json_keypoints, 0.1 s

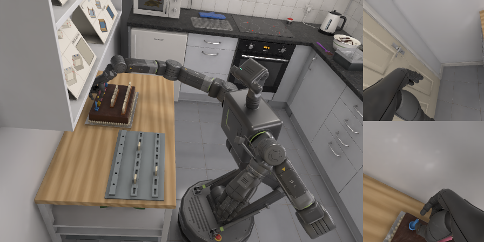R 732 -353 147, 10 20 -97, 96 -28 4, 8, tips 16 30 124, 16 64 125, 7 42 70, -10 41 61, -21 39 56. L 343 432 258, 0 -1 -100, -91 -42 0, 96, tips 15 12 123, 21 -106 124, 4 -106 125, -13 -107 122, -28 -104 102. Base. Camera 726 831 999, -30 -71 -64, -95 28 12
{"right": {"points": [720.0, -377.3, 263.5, 718.8, -349.3, 146.0, 745.4, -357.1, 147.1], "thumb": [15.6, 30.1, 123.8], "index": [15.7, 63.6, 125.0], "middle": [6.6, 42.2, 70.1], "ring": [-10.0, 41.0, 61.1], "little": [-21.3, 39.1, 55.6]}, "left": {"points": [343.5, 433.4, 378.3, 290.8, 407.8, 258.6, 396.0, 456.7, 258.1], "thumb": [15.1, 12.0, 123.1], "index": [21.1, -105.7, 124.2], "middle": [4.0, -106.2, 125.3], "ring": [-12.5, -106.9, 121.5], "little": [-28.1, -104.4, 102.2]}, "base": [0.0, 0.0, 0.000]}

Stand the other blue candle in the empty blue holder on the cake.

{"right": {"points": [687.6, -391.3, 282.5, 681.0, -361.5, 164.8, 718.6, -372.7, 166.4], "thumb": [14.6, 20.1, 123.8], "index": [14.7, 72.6, 125.0], "middle": [6.5, 42.1, 72.4], "ring": [-10.0, 40.9, 62.9], "little": [-21.3, 39.1, 59.6]}, "left": {"points": [343.2, 433.6, 378.2, 290.7, 408.0, 258.5, 395.9, 456.9, 258.0]}, "base": [-0.1, -0.1, 0.000]}
